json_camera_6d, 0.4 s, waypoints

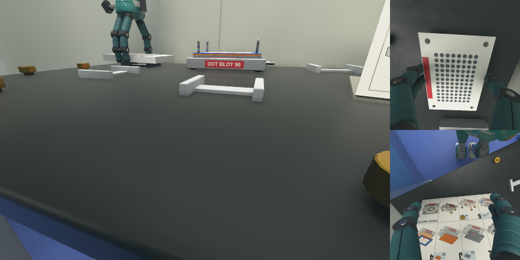R 289 -180 -101, 0 91 42, -77 -27 58, 126, tips 0 -75 146, 12 74 147, -12 74 147. L -165 -214 504, 0 91 42, 31 -40 86, 105, tips 0 61 147, 12 -61 148, -12 -61 148. Base. Head 40 25. Camera 51, 0 -91 -42
{"right": {"position": [0.289, -0.180, -0.101], "rotation": [-0.643, 0.324, -0.694, -0.766, -0.272, 0.582], "gripper": 0.126, "thumb": [0.000, -0.075, 0.146], "index": [0.012, 0.074, 0.147], "middle": [-0.012, 0.074, 0.147]}, "left": {"position": [-0.165, -0.214, 0.504], "rotation": [-0.949, -0.136, 0.283, 0.314, -0.402, 0.860], "gripper": 0.105, "thumb": [0.000, 0.061, 0.147], "index": [0.012, -0.061, 0.148], "middle": [-0.012, -0.061, 0.148]}, "base": [0.000, 0.000, 0.000], "head": [0.698, 0.437]}

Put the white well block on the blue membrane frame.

{"right": {"position": [0.289, -0.180, -0.101], "rotation": [-0.643, 0.325, -0.694, -0.766, -0.272, 0.582], "gripper": 0.126, "thumb": [0.000, -0.075, 0.146], "index": [0.012, 0.074, 0.147], "middle": [-0.012, 0.074, 0.147]}, "left": {"position": [-0.161, -0.243, 0.490], "rotation": [-0.949, -0.135, 0.284, 0.314, -0.402, 0.860], "gripper": 0.090, "thumb": [0.000, 0.049, 0.148], "index": [0.012, -0.051, 0.149], "middle": [-0.012, -0.052, 0.149]}, "base": [0.000, 0.000, 0.000], "head": [0.697, 0.437]}
